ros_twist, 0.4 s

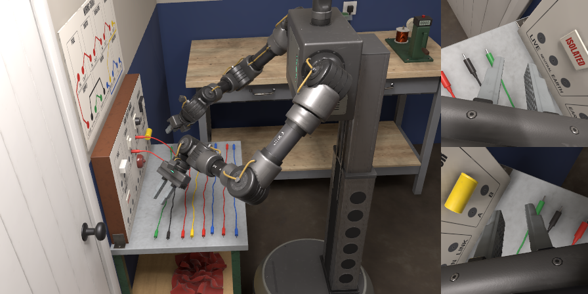R 611 -237 135, 57 -43 -70, -73 -65 -20, 27. L 614 225 134, 57 43 -70, 73 -65 20, 27. Base. Camera 358 1449 1128, 2 -84 -54, -100 0 -5

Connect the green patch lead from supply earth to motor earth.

right_twist: {linear: {x: 0.029, y: -0.080, z: -0.160}, angular: {x: -0.22, y: 0.33, z: -0.57}}
right_gripper: {position: 0.027}
left_twist: {linear: {x: 0.032, y: 0.077, z: -0.158}, angular: {x: 0.21, y: 0.32, z: 0.57}}
left_gripper: {position: 0.027}
cmd_vel: {linear: {x: 0.000, y: 0.000}, angular: {z: 0.000}}
